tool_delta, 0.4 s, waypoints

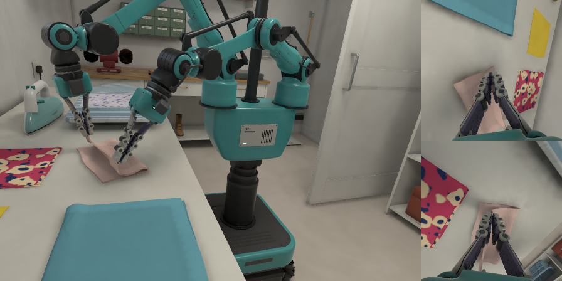R -344 271 750, 13 99 11, 77 -17 61, 2. L -194 273 595, -44 83 -35, -65 -56 -52, 2. Camera 1136, 3 35 94, 100 -8 0

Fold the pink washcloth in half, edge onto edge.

R498470525496500500524 L503501534488500500524
